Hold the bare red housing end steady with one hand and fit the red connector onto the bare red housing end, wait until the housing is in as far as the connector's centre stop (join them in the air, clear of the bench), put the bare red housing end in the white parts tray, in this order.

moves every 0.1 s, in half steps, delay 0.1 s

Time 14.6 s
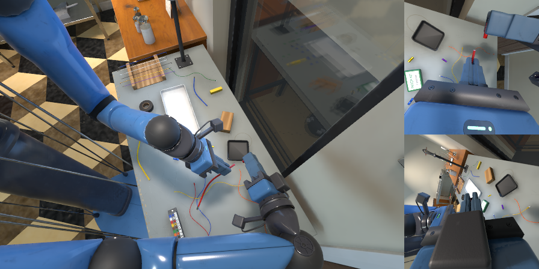C562 R524621296478533592563576488006e458593236 L510634290563577486519467408004e413620340

R480516502 L496498499500500500500
R489508501500500500500 L500500500
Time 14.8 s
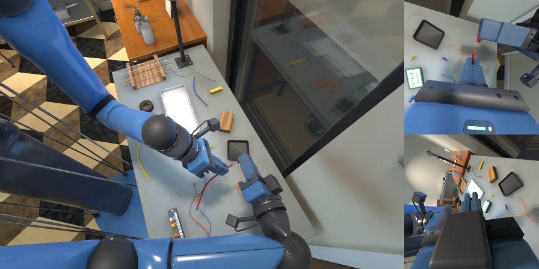C562 R521623296478530593562578489006e455596236 L509633290563577486519467408004e412620340

hold
hold
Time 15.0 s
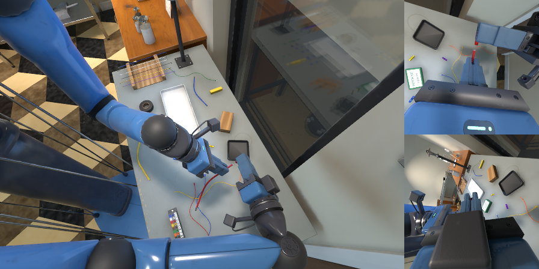C562 R520624297478530593562578489006e454597236 L509633290563577486519467407004e412620341

hold
hold
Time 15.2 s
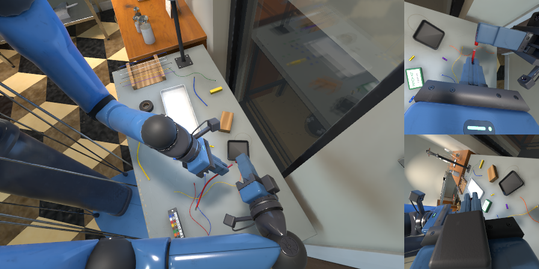C562 R520624297478530593562578489006e454597236 L509633290563577486519467408004e412620341

hold
hold
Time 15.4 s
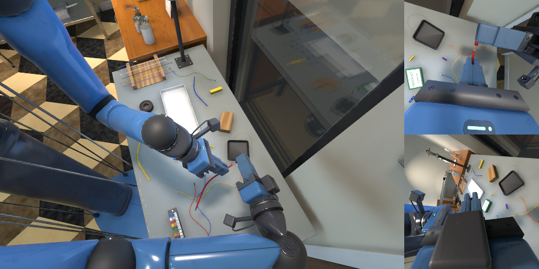C562 R520624297478530593562578489006e454597236 L509633290563577486519467408004e412620341

L500498497
hold
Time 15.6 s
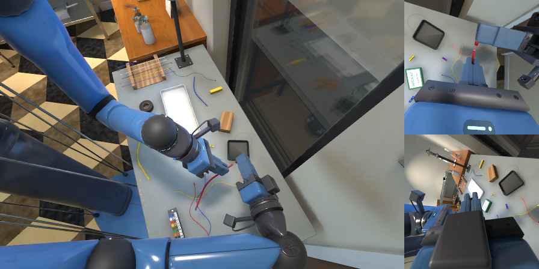C562 R520624297478530593562578489006e454597236 L509633290563577486519467408004e412620341

L500500500
hold
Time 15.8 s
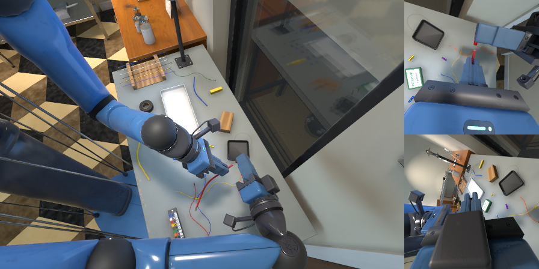C562 R520624297478530593562578489006e454597236 L509633290563577486519467408004e412620340

R498500499
hold
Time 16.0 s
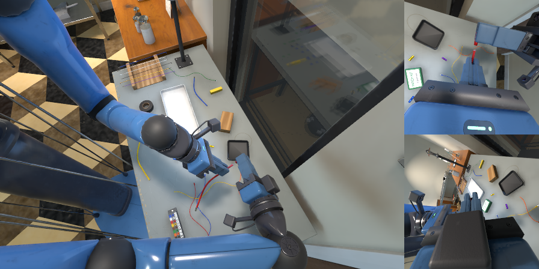C562 R520624297478530593562578489006e454597236 L509633290563577486519467408004e412620340

R497502498
R495504496
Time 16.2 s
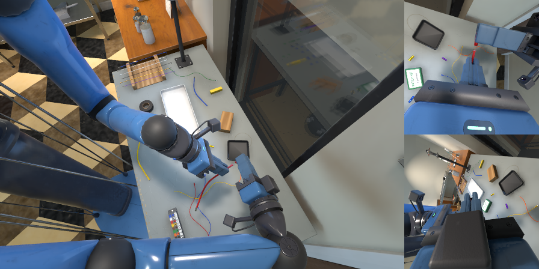C562 R520624296478530593562578489006e454597236 L509633290563577486519467408004e412620340

R492504497
R492504497
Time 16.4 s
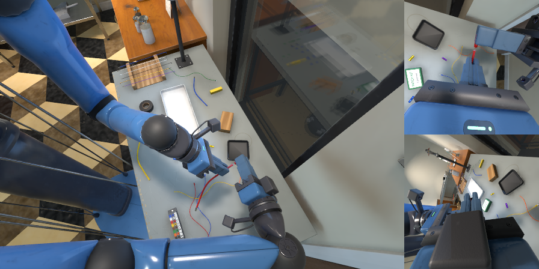C562 R520625296478530593562578489006e453598236 L509633290563577486519467408004e412620340

R494504498
R496502499
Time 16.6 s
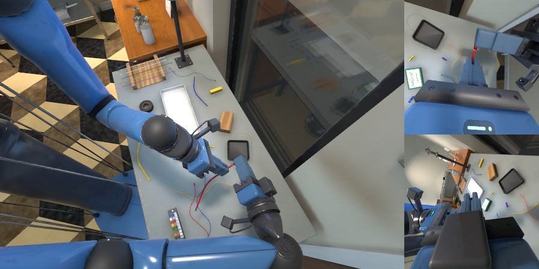C562 R519625296478530593562578489006e452598236 L509633290563577486519467408004e412620340

R496502499
R496502499
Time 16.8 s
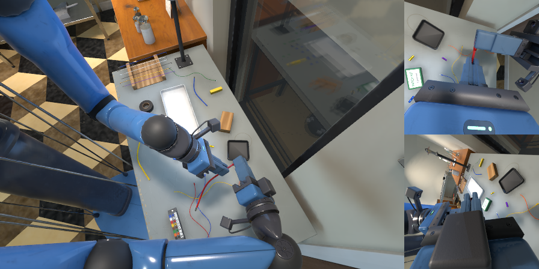C562 R518626295478530593562578489006e452599236 L509633290563577486519467408004e412620340

R497502498
hold
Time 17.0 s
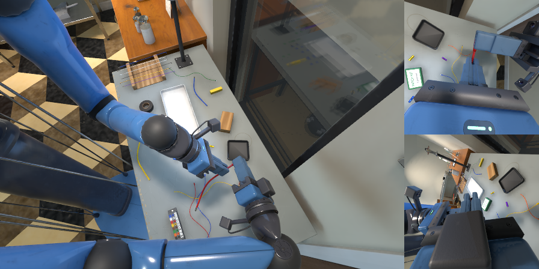C562 R518626295478530593562578489006e451599236 L509633290563577486519467408004e412620340

hold
R498502499
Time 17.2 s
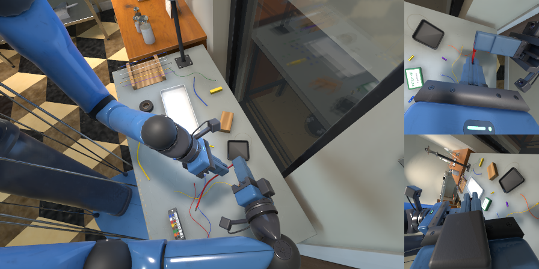C562 R518626295478530593562578489006e451599236 L509633290563577486519467407004e412620340

R494504498
R492504497
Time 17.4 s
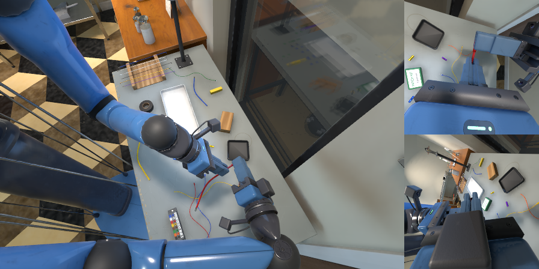C562 R518626295478530593562578489006e451599236 L509633290563577486519467407004e412620340

R492504497
R492504497
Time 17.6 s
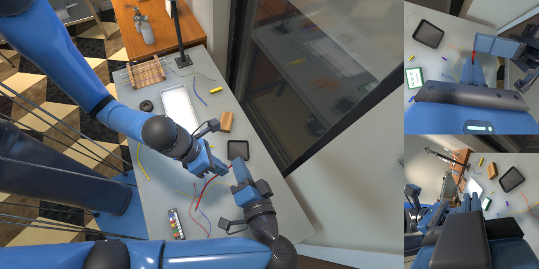C562 R517626295479530593562578489006e450600235 L509633290562577486519467408004e412620340

R492506497
R492504497
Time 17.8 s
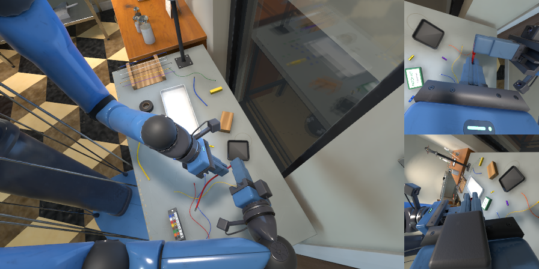C562 R516627295479530593562578489006e450601235 L509633290562577486519467407004e412620340

R494504498
hold
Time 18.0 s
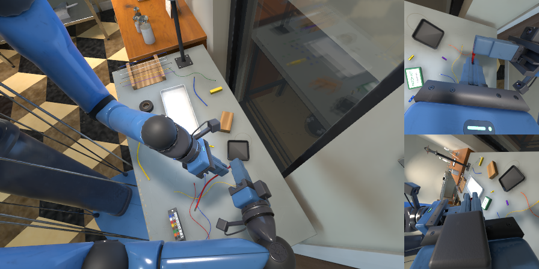C562 R516627294479530593562578489006e449601235 L509633290562577486519467407004e412620340

hold
hold
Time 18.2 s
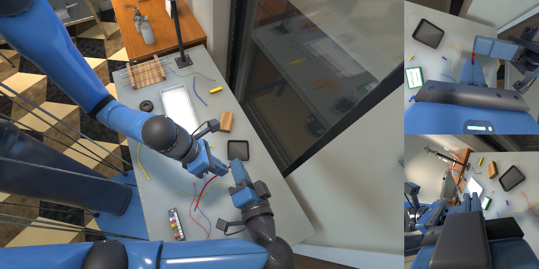C562 R516627294479530593562578489006e449601235 L508633290562577486519467407004e412620340

hold
R498500499
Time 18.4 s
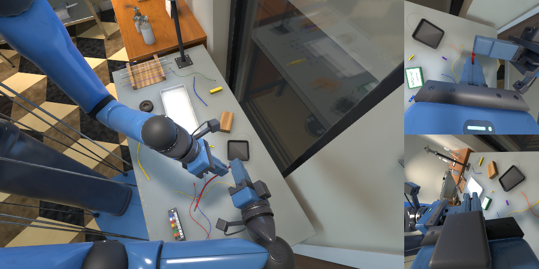C562 R516627294479530593562578489006e449601235 L508633290562577486519467407004e412620340

R500498500
R502498501
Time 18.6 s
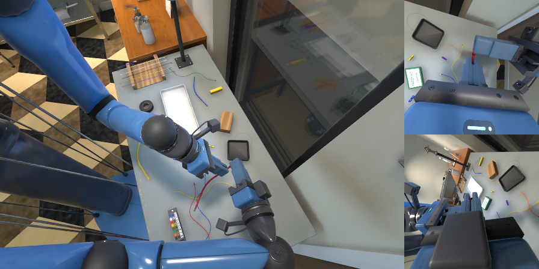C562 R516627294479530593562578489006e449601235 L509633290562577486519467407004e412620340

R503498502
hold
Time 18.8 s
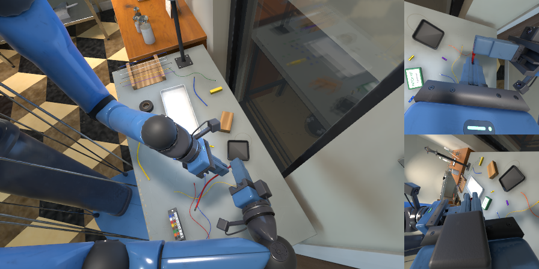C562 R517627295478530593562578489006e450600235 L509633290563577486519467408004e412620340

hold
hold
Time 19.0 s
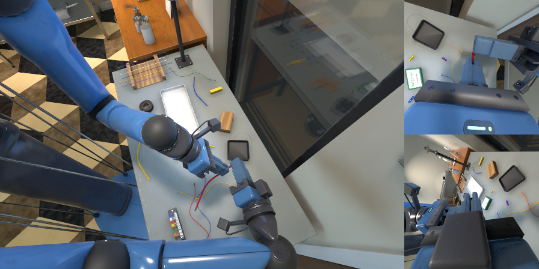C562 R517627295478530593562578489006e450600235 L509633290563577486519467408004e412620340

R500498500500500500518
hold
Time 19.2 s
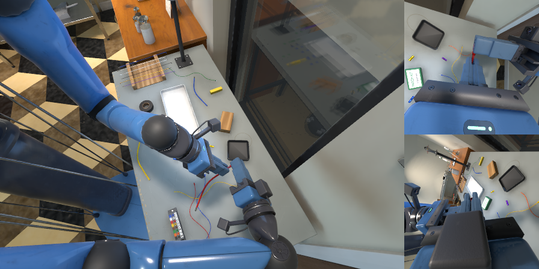C562 R517627295478530593562578489006e450600235 L509633290563577486519467408004e412620340

hold
hold
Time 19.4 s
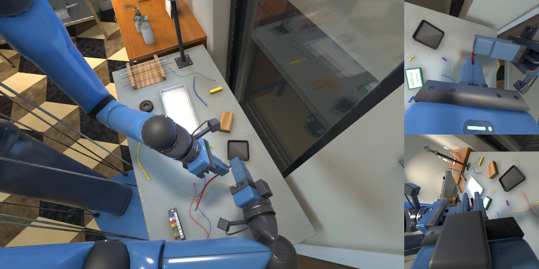C562 R517627295478530593562578489021e450600235 L509633290563577486519467408004e412620340

hold
hold
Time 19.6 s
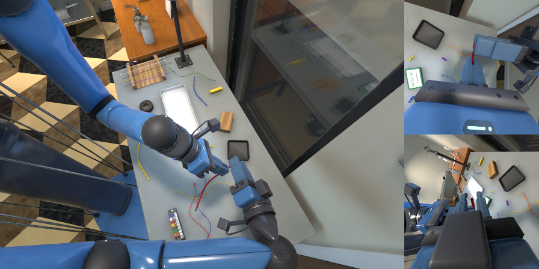C562 R517627295478530593562578489024e450600235 L509633290563577486519467408004e412620340

R504494488
R509490476498500499500
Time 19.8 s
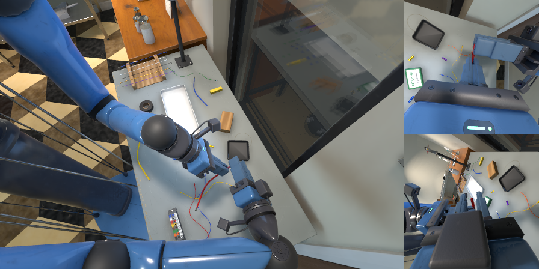C562 R517627294478530593562578489024e450600235 L509633290563577486519467408004e412620340

R515494466489500494500
R521502461477502487500 L500500503
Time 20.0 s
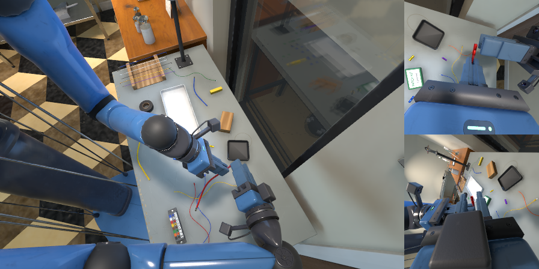C562 R518626291478532592562577488024e451600234 L509633290563577486519467408004e412620340

R527516463462504480500 L498502519498496503500
R529530467451504474500 L495506539497488508500
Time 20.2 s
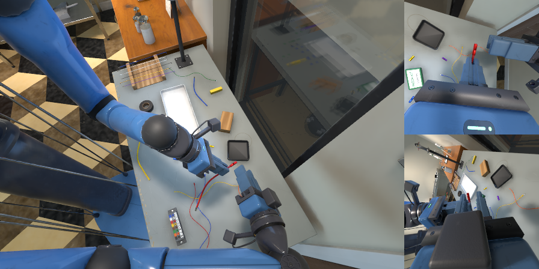C562 R521626287482543588567571479024e452599233 L509633290562577486520467408004e412620340

R532532469450506473500 L493510561497482510500
R530528472456508475500 L492512575497480513500
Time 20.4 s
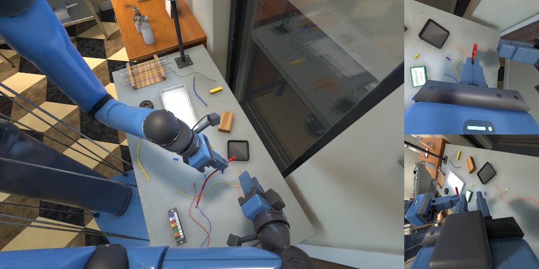C562 R524630283489561579573559465024e451599234 L508634296561579488526466410004e411620341

R518516484471506485500 L490516589495474516500
L490518602494470518500
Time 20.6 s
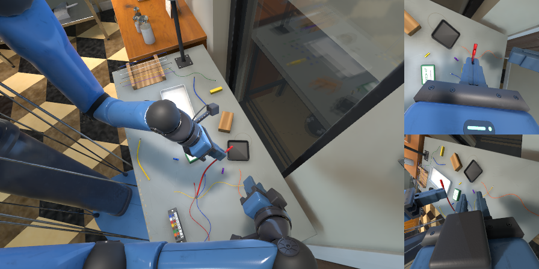C562 R527633280496572569576547455024e451600235 L507635305557582491535466413004e408620341

R501500498 L490520607494470518500
L488520605495470519500
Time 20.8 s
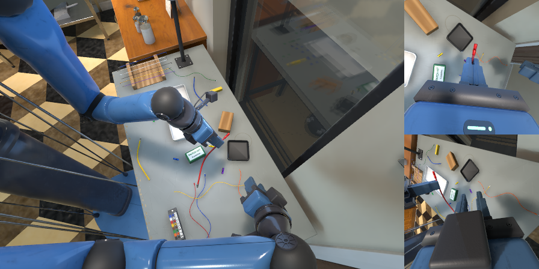C562 R528633280497574567576545454024e450600235 L506638316552585495547466418004e406619341

L485522606495468519500
L481522605495468519500
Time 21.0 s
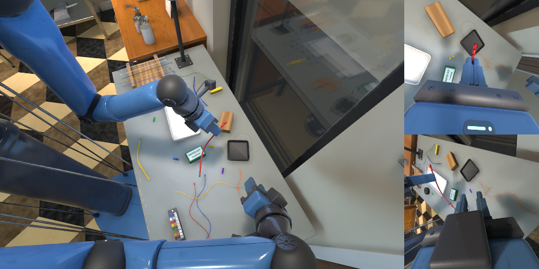C562 R528633280497574567576545454024e450600235 L505640328546589498558468425004e405619339

L474522604495468519500
L468524602495470519500
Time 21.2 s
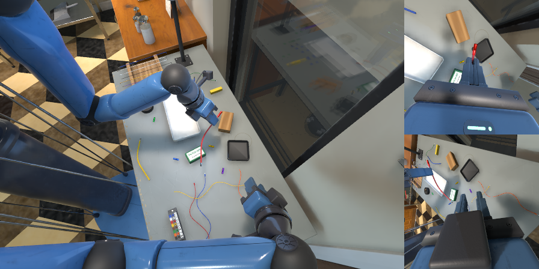C562 R528633280497574567576545454024e450600235 L502643340540592501569471434004e405619337

L460524599494470521500
L453524595494468521500
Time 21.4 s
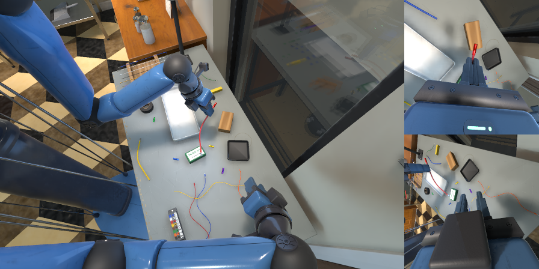C562 R528633280497574567576545454024e450600235 L498645351533594503578474443004e406620335

L446526590495468519500
L440528588497470520500
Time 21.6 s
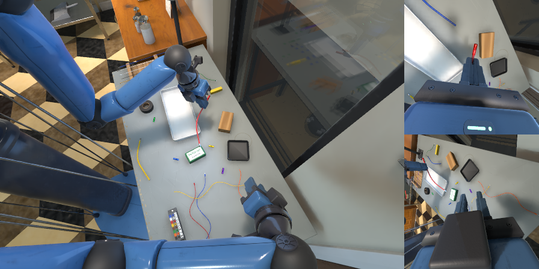C562 R528633280497574567576545454024e450600235 L491649363524597503588480457004e408620333

L436526584495470522500
L431526581494468521500
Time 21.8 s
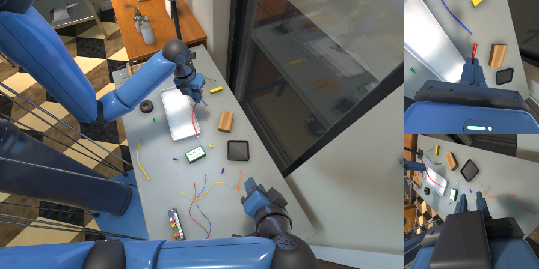C562 R528633280497574567576545454024e450600235 L484652372516599503593486467004e409620332

L426528577494470521500
L426532571495472519500
